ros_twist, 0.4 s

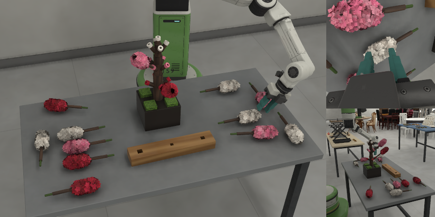R 620 372 813, -6 -45 -89, 17 -88 44, 32. Base. Camera 2071 -90 2005, -77 2 -63, 2 100 1

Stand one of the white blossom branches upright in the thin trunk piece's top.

twist: {linear: {x: 0.003, y: 0.002, z: -0.002}, angular: {x: 0.00, y: 0.03, z: 0.01}}
gripper: {position: 0.032}
cmd_vel: {linear: {x: 0.000, y: 0.000}, angular: {z: 0.000}}
